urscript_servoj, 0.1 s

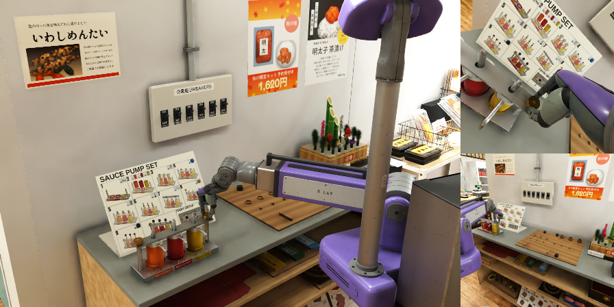R joints -46 92 41 -18 -60 33, 508 429 143, -1 1 -100, 95 31 -1, 4, tips 15 29 122, 15 66 123, 7 32 75, -8 29 68, -17 30 59. Torso joints 630. Base. Camera -859 898 925, 86 -35 -36, -38 -92 0
servoj([-0.8107, 1.5993, 0.041, -0.3223, -1.0413, 0.5781])
rq_move(243)
set_thumb([0.015, 0.029, 0.122])
set_index([0.015, 0.066, 0.123])
set_middle([0.007, 0.032, 0.075])
set_ring([-0.008, 0.029, 0.068])
set_little([-0.017, 0.030, 0.059])
set_torso([0.630])
set_base([0.000, 0.000, 0.0000])

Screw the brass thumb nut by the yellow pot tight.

servoj([-0.8946, 1.5975, 0.073, -0.5699, -1.2953, 1.1245])
rq_move(255)
set_thumb([0.019, 0.053, 0.113])
set_index([0.019, 0.041, 0.115])
set_middle([0.007, 0.031, 0.072])
set_ring([-0.008, 0.028, 0.065])
set_little([-0.016, 0.030, 0.058])
set_base([0.000, 0.000, 0.0002])
